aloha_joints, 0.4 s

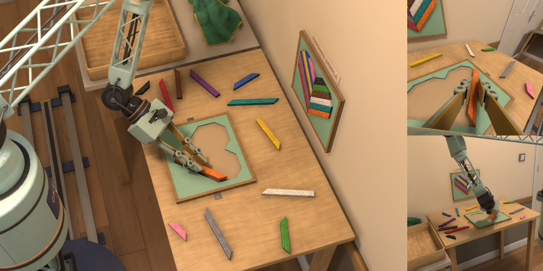R joints -36 76 134 64 -63 34, 580 67 860, 56 -58 -59, -72 -70 0, 19. Torso joints 349. Camera 363 -850 2343, 15 56 -82, 95 -30 -3
[-0.629, 1.325, 2.339, 1.108, -1.095, 0.592, 0.11, 0.349]

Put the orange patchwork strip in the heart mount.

[-0.624, 1.342, 2.329, 1.095, -1.092, 0.602, 0.00, 0.349]
